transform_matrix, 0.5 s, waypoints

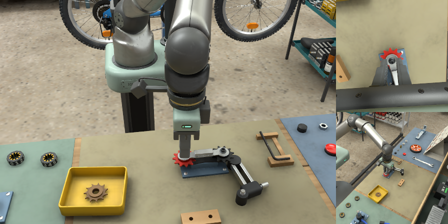R 635 76 939, 0 0 -100, -99 14 0, 16. Base. Camera 1128 -21 1426, -78 10 -62, 13 99 -1
matrix: -0.143 -0.990 -0.003 0.635 -0.990 0.143 0.000 0.076 0.000 0.003 -1.000 0.939; gripper: 0.016
base: 0.000 0.000 0.000

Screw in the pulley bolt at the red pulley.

matrix: 0.841 -0.542 -0.002 0.635 -0.542 -0.841 -0.004 0.076 0.001 0.005 -1.000 0.934
